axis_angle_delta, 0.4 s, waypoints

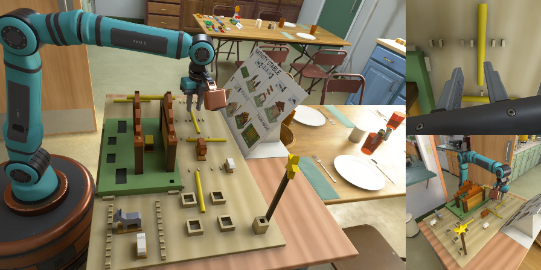R 739 48 1010, 0 0 -100, 88 47 0, 30. Base. Camera 735 -804 1530, 5 80 -60, 99 4 14

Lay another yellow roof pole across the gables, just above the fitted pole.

position: 1.5 0.1 -6.5; rotation: 0.00 -0.02 -1.00 13.1
base: 0.0 0.0 0.0
